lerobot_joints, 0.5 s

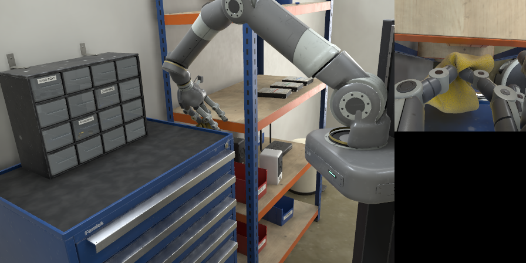R joints 38 45 -18 83 -35 61 170, 377 -578 960, -33 -33 -88, -71 71 0, 1, tips 0 -16 176, 30 93 177, 0 8 177, -30 92 177. Torso joints 772. Camera 557 784 1406, -11 -93 -34, -99 14 -6
{"j1.pos": 38.0, "j2.pos": 45.2, "j3.pos": -18.2, "j4.pos": 83.1, "j5.pos": -35.3, "j6.pos": 60.5, "j7.pos": 169.7, "grip.pos": 0, "thumb_x.pos": 0.0, "thumb_y.pos": -16.2, "thumb_z.pos": 175.7, "index_x.pos": 30.3, "index_y.pos": 92.6, "index_z.pos": 177.3, "middle_x.pos": 0.0, "middle_y.pos": 7.6, "middle_z.pos": 177.1, "ring_x.pos": -30.3, "ring_y.pos": 92.3, "ring_z.pos": 177.5, "t1.pos": 771.9}

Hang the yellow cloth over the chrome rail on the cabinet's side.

{"j1.pos": 34.2, "j2.pos": 48.7, "j3.pos": -24.0, "j4.pos": 83.9, "j5.pos": -28.7, "j6.pos": 55.7, "j7.pos": 169.4, "grip.pos": 0, "thumb_x.pos": 0.0, "thumb_y.pos": -4.2, "thumb_z.pos": 170.6, "index_x.pos": 30.3, "index_y.pos": 92.9, "index_z.pos": 177.3, "middle_x.pos": 0.0, "middle_y.pos": -9.4, "middle_z.pos": 169.1, "ring_x.pos": -30.3, "ring_y.pos": 93.9, "ring_z.pos": 177.0, "t1.pos": 771.9}
